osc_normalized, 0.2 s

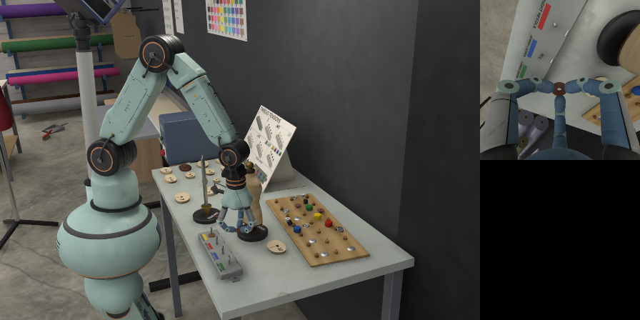R 314 -265 100, 0 0 -100, 100 -1 0, 18, tips 0 -18 133, 15 8 133, -14 8 132. Base. Camera -77 -1394 782, 32 88 -35, 93 -35 -5

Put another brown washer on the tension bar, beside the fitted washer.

[-0.154, 0.206, -0.075, 0.000, 0.000, 0.000, 0.95, 0.000, 0.000, 0.000, 0.000, 0.000, 0.000, 0.000, 0.000, 0.000, 0.000, 0.000, 0.000]
